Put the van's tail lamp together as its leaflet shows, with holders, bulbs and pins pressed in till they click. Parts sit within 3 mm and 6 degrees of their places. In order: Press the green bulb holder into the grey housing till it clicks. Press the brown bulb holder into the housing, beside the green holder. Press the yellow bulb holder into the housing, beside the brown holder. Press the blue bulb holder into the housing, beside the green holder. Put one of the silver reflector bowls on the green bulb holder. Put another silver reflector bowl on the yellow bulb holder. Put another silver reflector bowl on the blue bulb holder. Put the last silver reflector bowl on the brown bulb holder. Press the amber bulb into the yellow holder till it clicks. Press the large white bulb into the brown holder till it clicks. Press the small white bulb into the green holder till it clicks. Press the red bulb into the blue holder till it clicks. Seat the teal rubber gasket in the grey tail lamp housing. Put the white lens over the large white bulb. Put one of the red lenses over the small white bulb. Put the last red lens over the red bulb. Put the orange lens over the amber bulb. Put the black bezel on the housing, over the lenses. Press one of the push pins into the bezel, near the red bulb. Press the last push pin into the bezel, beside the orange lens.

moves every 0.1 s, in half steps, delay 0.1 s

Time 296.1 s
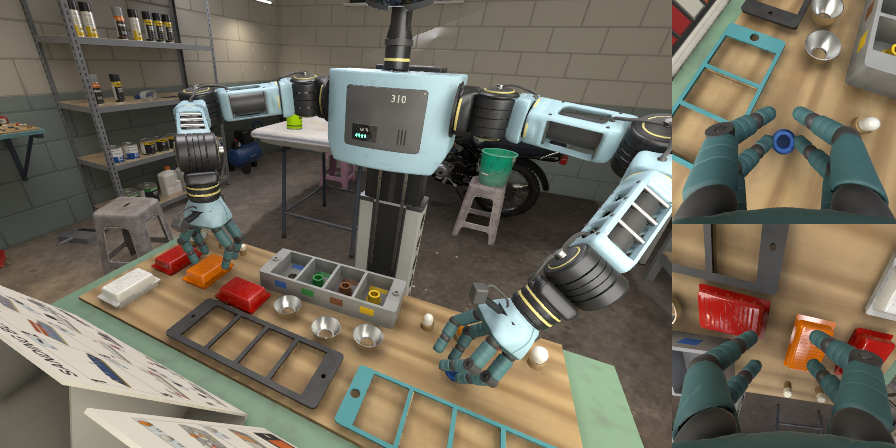C528 R441594390500600500402500521053t519465631i519534631m481534631r481466631e417530462 L552603337438579503504500600017t519516631i519484631m481481632r481518632e636528384

Lm500504499
Lr500496499
Lm500504499
Lr500495498
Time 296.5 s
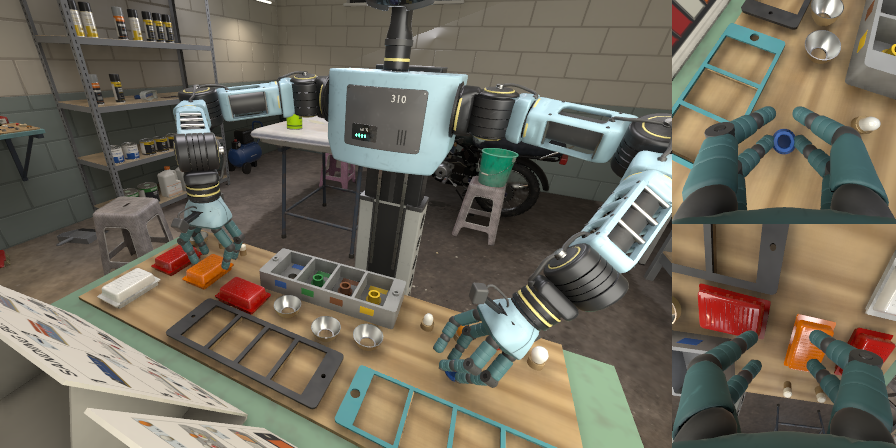C528 R441594390500600500402500521053t519465631i519534631m481534631r481466631e417530462 L552603337439579503504500600017t519516631i519484631m481482632r481518632e636528384

Lm500505498
L499494503
L499476503r500495498
L497450504
L491418509r500494498
L478400519500502500500
